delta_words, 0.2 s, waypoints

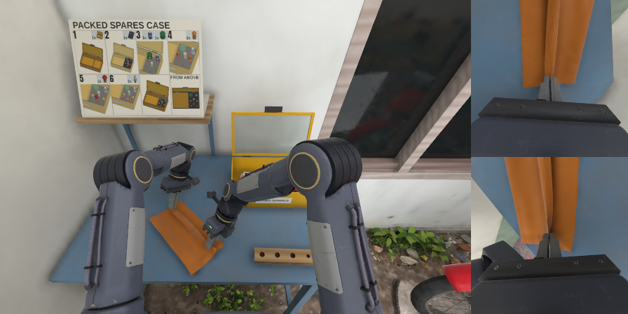R -87 670 312, -42 86 -29, 59 50 63, 2. L -252 669 467, -26 86 -44, -59 -51 -63, 2. Base. Head 0 41. Camera 697, 0 66 75, 100 0 0

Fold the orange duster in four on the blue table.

R up 3 near 2 tipaway 1 cw 1 tipleft 2 close 1 L left 2 up 3 tipnear 2 ccw 2 tipright 1 open 1 B500500500
